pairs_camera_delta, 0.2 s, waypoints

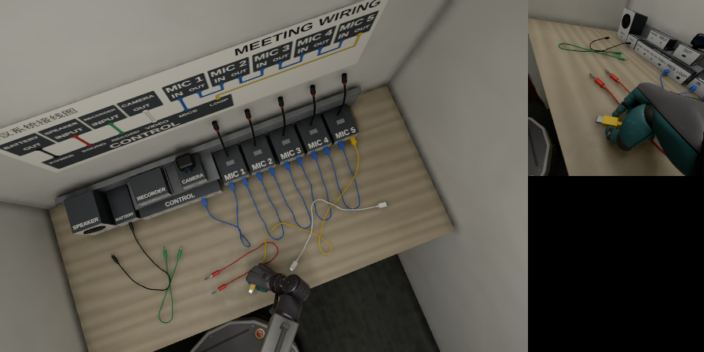R -36 386 1339, -17 46 87, -82 -55 13, 2, tips 15 32 121, 16 65 123, 6 33 79, -8 30 71, -17 30 62. Base. Camera 1404, 0 -18 -98

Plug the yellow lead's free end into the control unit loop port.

position x=+0 y=+0 z=+0 rotation rx=-0.2 ry=+0.1 rz=+0.6 grip=+10 thumb thumb_x=+0 thumb_y=-7 thumb_z=+1 index index_x=-1 index_y=+4 index_z=+0 middle middle_x=+0 middle_y=+2 middle_z=+5 ring ring_x=+0 ring_y=+1 ring_z=+3 little little_x=-1 little_y=+1 little_z=+6 | base forward=+0 left=+1 turn_left=+0.0
